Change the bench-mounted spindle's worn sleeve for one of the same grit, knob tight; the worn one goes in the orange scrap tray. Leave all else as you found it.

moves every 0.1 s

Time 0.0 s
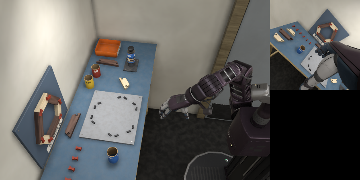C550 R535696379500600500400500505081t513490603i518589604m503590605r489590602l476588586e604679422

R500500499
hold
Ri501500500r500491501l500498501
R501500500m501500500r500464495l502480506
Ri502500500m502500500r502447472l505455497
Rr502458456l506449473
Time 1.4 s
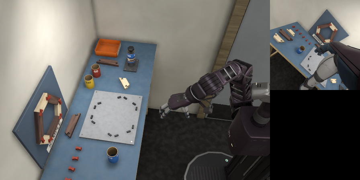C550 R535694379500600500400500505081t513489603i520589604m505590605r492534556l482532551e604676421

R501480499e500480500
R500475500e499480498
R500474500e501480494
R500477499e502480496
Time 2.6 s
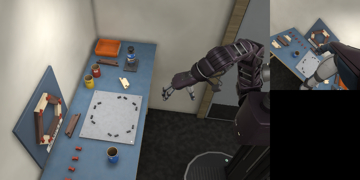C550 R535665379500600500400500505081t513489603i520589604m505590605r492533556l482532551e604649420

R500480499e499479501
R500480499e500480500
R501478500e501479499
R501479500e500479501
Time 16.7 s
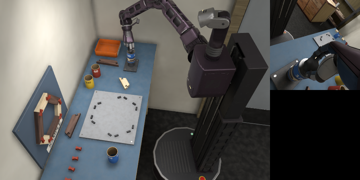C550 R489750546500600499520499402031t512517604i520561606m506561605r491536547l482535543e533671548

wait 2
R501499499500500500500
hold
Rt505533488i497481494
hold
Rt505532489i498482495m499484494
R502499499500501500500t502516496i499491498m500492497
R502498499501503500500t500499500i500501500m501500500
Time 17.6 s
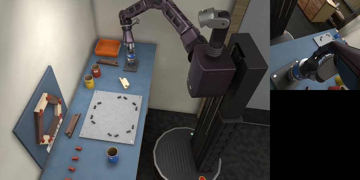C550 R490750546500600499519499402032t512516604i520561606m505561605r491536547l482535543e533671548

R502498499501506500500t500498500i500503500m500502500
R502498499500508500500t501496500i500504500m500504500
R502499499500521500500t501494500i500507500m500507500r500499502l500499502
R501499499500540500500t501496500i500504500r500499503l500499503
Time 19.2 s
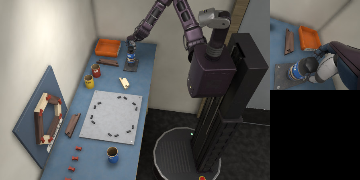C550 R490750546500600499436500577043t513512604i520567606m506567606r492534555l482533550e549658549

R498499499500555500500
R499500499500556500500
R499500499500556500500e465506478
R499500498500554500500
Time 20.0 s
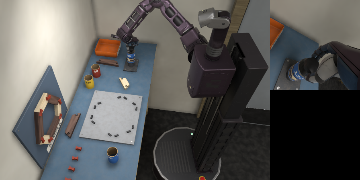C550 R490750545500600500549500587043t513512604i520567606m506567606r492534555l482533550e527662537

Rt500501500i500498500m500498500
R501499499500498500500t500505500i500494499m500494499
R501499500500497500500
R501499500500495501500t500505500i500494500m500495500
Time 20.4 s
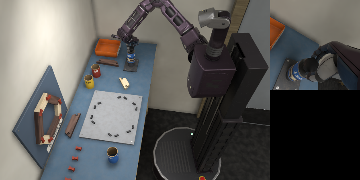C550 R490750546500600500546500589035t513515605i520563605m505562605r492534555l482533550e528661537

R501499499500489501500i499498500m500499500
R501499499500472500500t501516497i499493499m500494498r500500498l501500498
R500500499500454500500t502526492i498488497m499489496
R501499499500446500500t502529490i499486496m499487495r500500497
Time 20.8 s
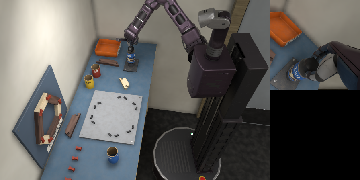C550 R490750546500600500508500600032t513517604i520562605m505561605r492534554l482533549e533659540

R501499500500445500500t502530490i499484496m500485495l501500498
R501499500500445500500r500500498e540500524
R500499499500444501500t501529490i498484496r500500498l500500498
R500499499500444501500r500500498l500500498e538500516
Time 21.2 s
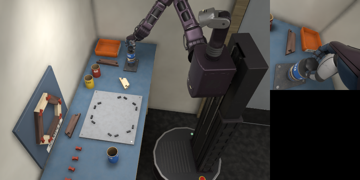C550 R490750546500600499425500566031t513517604i521561605m505561605r492534551l482533546e550659550

R500499498500444500500
R500499498501445500500t501529490r500500498l500501498
R500499498500445501500
R500499499500444500500
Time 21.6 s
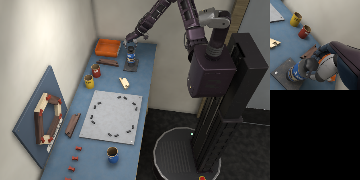C550 R490750546500600500401500489031t512517604i520561605m505561605r492534549l482534544e557656551

R500499499500444500500r500501499l500501499e481502495
R501499498500445500500
R501499498500445500500
R501499498500445500500
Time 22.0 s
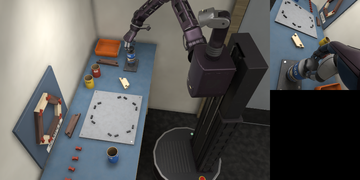C550 R490749546499600500442500418031t512517604i520561605m505561605r492535548l482535543e549659550

R501499499500445499500t503529490r500501499
R501499499500445499500
R502499499500449500500
R502499499499469500500
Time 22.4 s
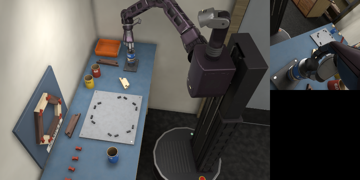C550 R490749546500600500515500401031t512517604i520561605m505561605r492536547l482535543e536669549

R502499499500489499500
R502499499500498500500
hold
hold
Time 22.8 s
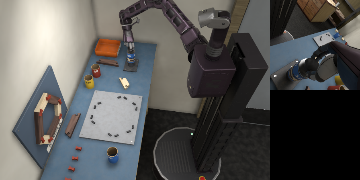C550 R490749546500600500519500402031t512517604i520561605m505561605r492536547l482535543e534670548

R502499499500502500500t503523493i498488497m499489496
R502499499500503500500t501508499i499496499m500496499
R502499499500506500500t500499500i500501500m500501500
R501499499500512500500t500497500i500503500m501503500e505495501
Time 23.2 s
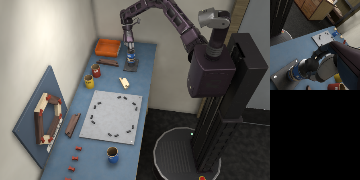C550 R490749546500600500513500401035t511515604i520563605m505563605r492536547l482535543e535670548

R501499499500529500500t501495500i500505500m500504500
R501499498500546500500t502495500i500506500m500505500r500500501l500500501
R501499498500554500500t501497500i500503500m500503500r500499505l500499504
R501499499500555500500t501500500i499500500m500501500r500500504
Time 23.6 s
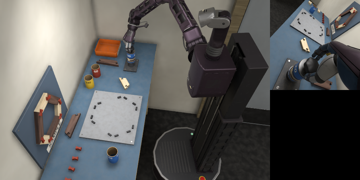C550 R490749546500600500448500415044t512511604i520568605m505568605r492535550l482534546e545663551

R501499499500555500500t500501500i500499500m500499500r500499502l500499502
R500499499500555500500i500499500r500500502l500500501
R500499499501556500500l500500501
R500500500501556500500r499500503
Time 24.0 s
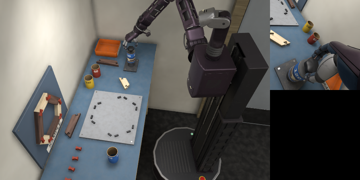C550 R490749545500600499402500482042t513512604i520567605m505567605r492535553l482534547e555656550

R500500500501555500500r500499503l501499503
R500500499501555500500r500500502l500500501
R500500499501556500500r500500501l500500501e488511503
R499500500501554500500l500500501
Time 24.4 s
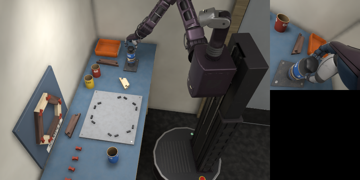C550 R490750546500600499420500560042t512512604i520567605m505567605r492534555l482533549e555658552

R498499499501554500500e462502485
R499499499501556500500
R498500499501555500500e458500476
R498500499500555500500
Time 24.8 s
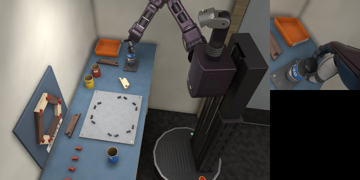C550 R490749546500600500491500600042t512512604i520567605m505567605r492534555l482533550e539659544

R499500498500555500500
R500500498500552500500e471504477
R500500498500532500500
R499499498500511500500
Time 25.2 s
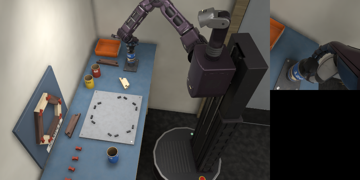C550 R490750545500600500549500587042t512512604i520567605m505567605r492534555l482533550e527660536

hold
hold
R501499499500498500500t500505500i500495500m500495500
R501499499500497500500
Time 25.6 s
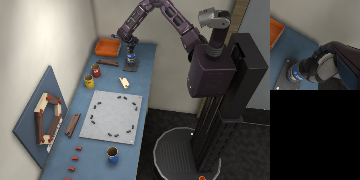C550 R490749546500600500548500588038t513514604i520564605m505564605r492534555l482533550e527661536

R501499499500495500500t500505500i500495500m500495500
R501499500500489500500t500499500i500495500m500495500e504495500
R501500500500472500500t500505499i499497499m500497499
R501500499500454500500t501518496i499493498m500493497r500500498l500500498e526497521
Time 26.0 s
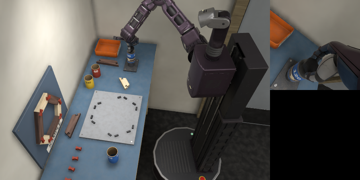C550 R490749546500600500519500598034t513515604i520561605m505561605r492534555l482533550e529658536

R501499499500446500500t502529492i499489497m500489496l501500498
R501499499500445501500t501530491i499486497m500487496r500500497
R501499499500444501500t501530490i498485497m499487496l501500498
R501499499500444500500m499486495r500500498e544504525
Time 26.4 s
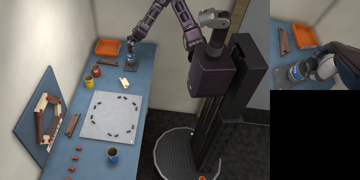C550 R490749546500600500441500581031t514517604i520561605m505561605r492534552l483533547e546659548

R501500499500443500500i498485496r500500498l500500498e540501517
R501500499500444500500t500529490i499484496r500500498l500500498
R500500499500445500500
R500500499500445501500r500500498l500501498
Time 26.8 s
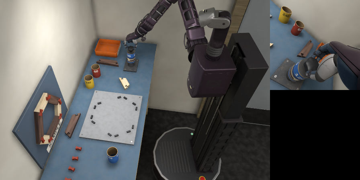C550 R490749546500600500401500510031t513518604i520561605m504561605r492534550l482533545e558657552

R500499499500444501500e487493491
R500499499500444500500
R501500499501445499500r500501498l500501499
R501500499500444500500
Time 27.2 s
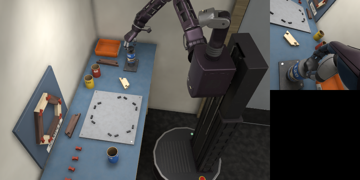C550 R490749546500600500419500441031t512517604i521561605m504561605r492534549l482534544e551657549

R501500499500444500500
R501500499500445499500
R501500499500445499500
R501500499500449500500r499501499
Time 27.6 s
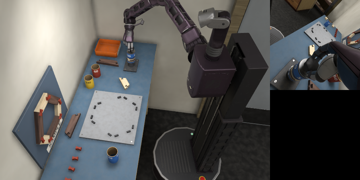C550 R490749546500600500500500400031t512518604i521561605m504561605r492535547l482535543e539667549

R501500499500469500500
R501500499500489500500
hold
R502500499500500500500
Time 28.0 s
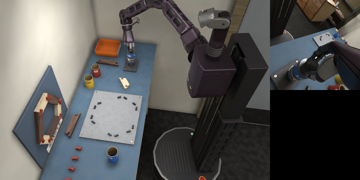C550 R490749546500600500519500402031t511518604i521561605m504561605r491536547l482535543e534670547

Rt503522494i498488497m500489496
R501500499500501500500t501508499i499496499m500496499
R501500499500503500500t500499500i500501500m500501500
R501500499500506500500t500497500i500503500m500503500
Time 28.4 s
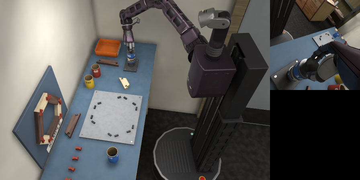C550 R490749546500600500516500401035t511516604i520563605m504563605r491536547l482535543e534670548

R501500499500511500500t501495500i500505500m500504500
R501500499500528500500t502494500i500506500m500505500r500500503l500500501
R501499498501546500500t501497500i500503500m501503500r500499503l500498505
R501498498500554500500i499500500m501500500r500498506e532478506
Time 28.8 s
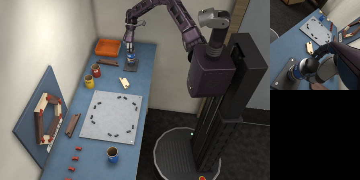C550 R490750546501600500467500406044t512511604i520568605m505568605r491535550l482533546e542666550

R501498498500556501500t500501500i500499500r500500503l500500502
R500499499500556501500i500499500r500500503l501500501
R500499499500555500500r501499502l501499502
R500499500500555500500r500499503l501499502
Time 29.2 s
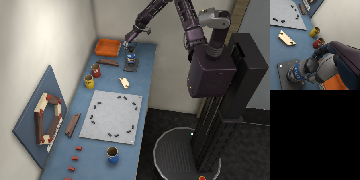C550 R490749545500600499408500461043t512511604i520567605m505567605r492534554l482532549e553657550

R500499500501555500500r500500502
R500500500501556500500l500500501
R500500499501555500500e500509506
R500500499501555500500
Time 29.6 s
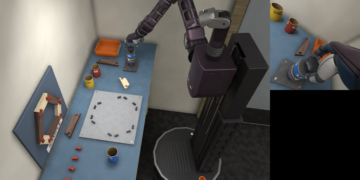C550 R490749546500600499410500543043t512511604i520567605m505567605r492534555l482532550e557657552

R499500499501555500500e472506494
R498499499501555500500
R498499499501555500500e458500479
R499500499500555500500
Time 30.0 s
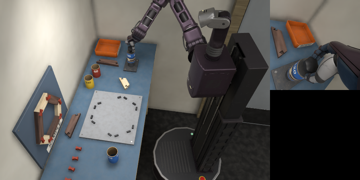C550 R490749546500600500471500596043t512511604i520567605m505567605r492534555l482532550e543658547

R499500499500555500500
R499500499500555500500
R500500499500552500500e471506479
R500500498500532499500
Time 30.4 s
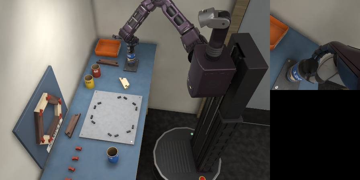C550 R490750546500600500546500589043t512511604i520567605m505567605r492534555l482532550e529661538

R500499498500511500500
hold
hold
R501499499500499500500t501505500i500495500m500495500
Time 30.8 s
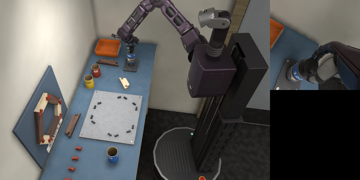C550 R490749546500600500549500587042t512512604i520567605m505566605r492534555l482532550e528661537

R500499499500497500500
R500499499500494500500t500505500i500495500m500495500
R501500499500489500500t500499500i500494500m500495500
R501500500500472500500t500505499i499497499m500497499
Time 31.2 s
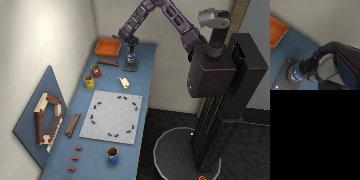C550 R490749546500600500536500593035t513513605i520561606m505561606r492534555l482532550e529660537

R501499500500454500500t501517496i499493498m500493497r500500498l500501498
R501499499500446500500t502529492i499489497m500490496l501500498e534499526
R501499499500445500500t502531491i499487497m499488496r500500497l501500498
R501499499500444501500t501530490i498485496m499487495l501500498
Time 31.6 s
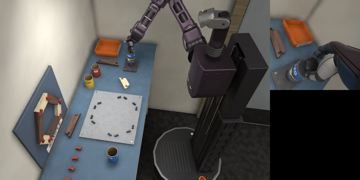C550 R490749546500600500457500590031t514516604i520561605m505560605r492534553l483533548e542659546

R500499499500445501500r500500498
R500499499500445500500t501529490r500500498l500500498e539501516
R501499499500444500500r500500498l500500498
R501499499501445500500e513487496
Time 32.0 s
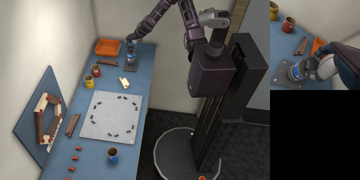C550 R490749546500600500404500529031t513517604i520562605m504561605r492534551l482533545e558660554

R500499499501445501500t500528491i499484496m501486495r500500498l500501498
R500499499500446500500
R500499499500445500500e477499491
R501499499500445500500r500501498l500501499
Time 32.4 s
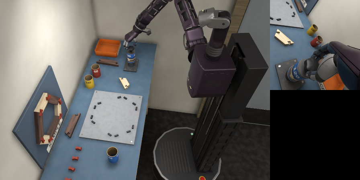C550 R490749546499600501414500449031t512517604i521561605m506561605r492534549l482534544e553655549

R501499499500445499500
R501499499500445499500
R501499499500445500500
R501499499499445500500
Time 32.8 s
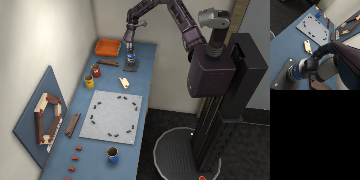C550 R490749546500600501469500405031t511517604i521561605m506561605r492535547l482535543e542664549

R502499499500448499500t503528491m499485495r500501500
R502499499500469499500
R502499499500489500500
hold
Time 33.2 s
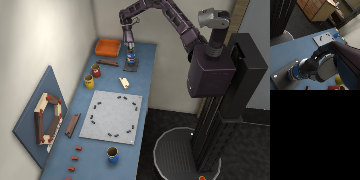C550 R490749546500600500519500402031t511517604i521561605m505561605r492535547l482535543e533669547

hold
R501499499500500500500t505528491r499501499
hold
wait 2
R501499499500500500500
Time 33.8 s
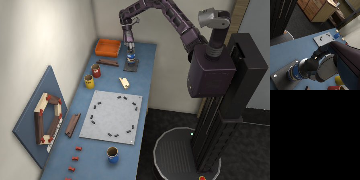C550 R490749546500600500520500402031t512517604i521561605m505561605r491536547l482535543e533669547

hold
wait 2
Rt504527491m500486495
R502499499500502500500t502514497i499493499m500493498
R502499499500504500500t500499500i500501500m500500501
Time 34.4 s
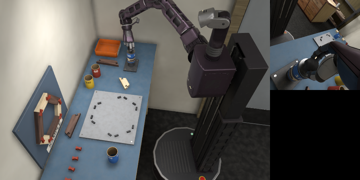C550 R490749546500600500520500402031t512517604i521561605m505561605r491536547l482535543e533669547

R502499499500507500500t500498500i500502500m500502500
R502500499500513500500t501496500i500504500m500504500
R501500499500529500500t501494500i500506500m500505499r500499502l500500501
R500499499500546500500t501496500i499503500m500505500r500499503l501498503
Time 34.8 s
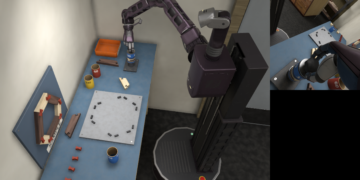C550 R490749546500600500496500400041t512512604i521566605m505566605r491536547l482535543e537667549

R501498499500555500500t501499500m500501500r500498506l500498504
R502498498500555500500l500499502
R501499498500556500500t500501500r500500503l500500501
R500499499500556500500r500500502l501500501
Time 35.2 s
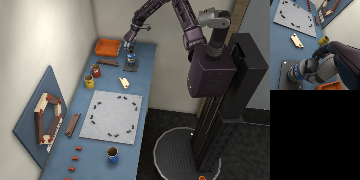C550 R490749546500600499431500428043t513511604i520567605m505567605r491534553l482533547e551658550

R500499500501555500500
R500500500501554500500r500500502l500500501
R500500500501555500500l500500501
R500500500501555500500l500500501
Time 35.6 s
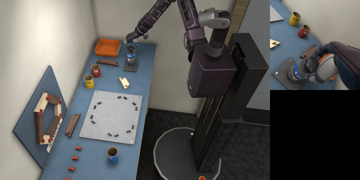C550 R490749546500600499401500513043t512511604i520567605m505567605r491534555l482533548e557656551

R499500499501555500500l501500501
R499500499501555500500l501500501e474508496
R499499499501556500500l500500501
R498499498501555500500l500500501e458499479
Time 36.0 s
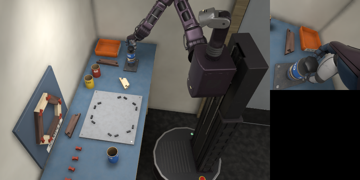C550 R491749546500600499443500582043t512511604i520567605m505567605r491534555l482533549e548659550

R498500499500555500500
R498500499500555500500
R499500499500556500500
R500500498500551499500e469503475
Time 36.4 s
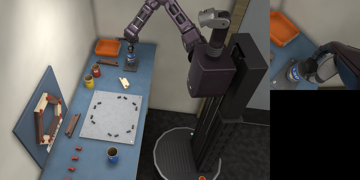C550 R490749546500600500523500597043t512511604i520567605m505567605r491534555l482533550e532661541

R500500498500531499500
R499499498500511500500
R501499499
hold
